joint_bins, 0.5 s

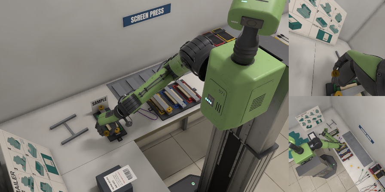R joints -23 40 121 -68 59, 376 -369 76, 7 -7 -100, 83 -55 9, 20, tips 15 28 124, 24 62 126, 6 63 125, -10 42 56. Torso joints 787. Base. Camera 657 434 1128, -37 -61 -70, -85 52 -1

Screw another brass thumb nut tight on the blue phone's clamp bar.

106 147 143 138 144 13 128 129 128 128 127 127 128 128 128 128 128 128 128 128 128 128
